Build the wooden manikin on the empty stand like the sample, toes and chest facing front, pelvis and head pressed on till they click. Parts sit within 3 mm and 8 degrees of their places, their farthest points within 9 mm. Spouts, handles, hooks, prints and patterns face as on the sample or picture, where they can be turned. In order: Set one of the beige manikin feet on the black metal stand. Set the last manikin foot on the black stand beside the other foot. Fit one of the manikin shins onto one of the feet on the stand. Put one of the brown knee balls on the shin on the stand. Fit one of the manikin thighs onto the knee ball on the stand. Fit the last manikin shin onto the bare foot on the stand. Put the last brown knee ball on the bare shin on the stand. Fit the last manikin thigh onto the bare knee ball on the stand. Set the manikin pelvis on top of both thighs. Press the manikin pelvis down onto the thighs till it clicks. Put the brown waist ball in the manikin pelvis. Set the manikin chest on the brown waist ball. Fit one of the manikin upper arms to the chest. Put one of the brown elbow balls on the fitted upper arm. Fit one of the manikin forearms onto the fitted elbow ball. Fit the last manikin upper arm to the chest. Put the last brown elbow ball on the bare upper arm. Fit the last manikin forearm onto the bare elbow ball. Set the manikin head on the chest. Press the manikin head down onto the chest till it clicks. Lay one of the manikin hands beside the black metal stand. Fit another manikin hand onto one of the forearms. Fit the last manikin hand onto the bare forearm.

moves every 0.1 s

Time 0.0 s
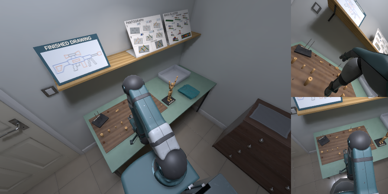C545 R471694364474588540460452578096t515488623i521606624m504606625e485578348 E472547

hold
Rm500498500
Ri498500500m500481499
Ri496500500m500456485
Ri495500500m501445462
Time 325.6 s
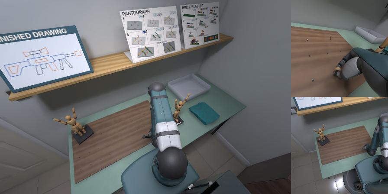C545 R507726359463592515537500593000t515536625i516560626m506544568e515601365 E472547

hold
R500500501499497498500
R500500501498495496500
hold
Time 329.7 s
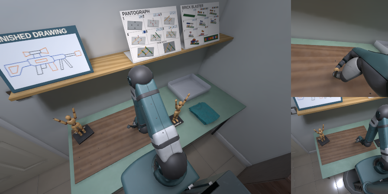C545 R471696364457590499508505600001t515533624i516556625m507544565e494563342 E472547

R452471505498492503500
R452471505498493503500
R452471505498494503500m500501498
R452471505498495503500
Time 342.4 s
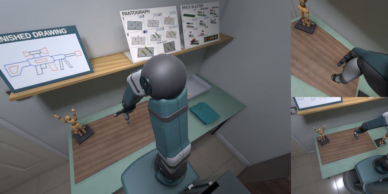C545 R469662352509593465463536586018t515524625i515570625m507544574e508533303 E472547

R517504499
R507502501499500499500
hold
hold
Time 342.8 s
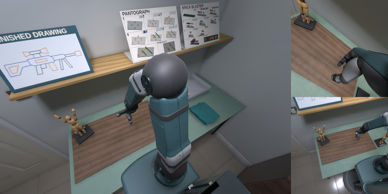C545 R472663352510593463463538585018t515524625i515570625m507544574e509533303 E472547

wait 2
E506500
E523500
E549501
E580502
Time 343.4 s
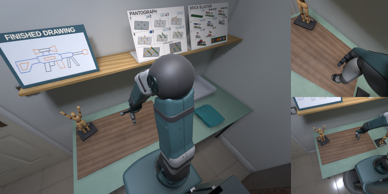C545 R478663353509593463467538587018t515524625i515570625m507544574e512533303 E475547

E609502
E634503
E653503
E664503
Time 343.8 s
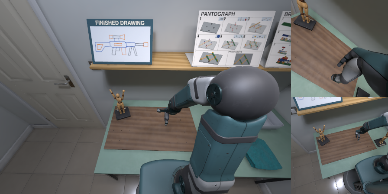C546 R543663347488593464517538591018t515524625i515570625m507544574e546533286 E507548

E668503
E664503
E653503
E634502
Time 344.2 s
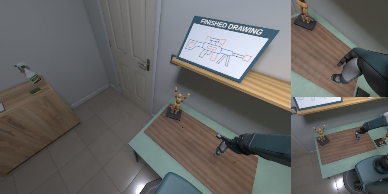C547 R605662292468593480572538558018t515524625i515570625m507544574e568533243 E547548

E609502
E579501
E547501
hold
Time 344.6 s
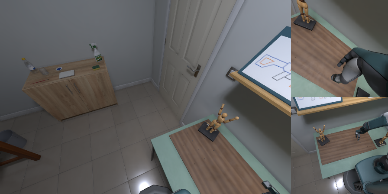C547 R619662246462593494589538526018t515524625i515570625m507544574e566532216 E570549

hold
hold
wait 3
E499500
E488500
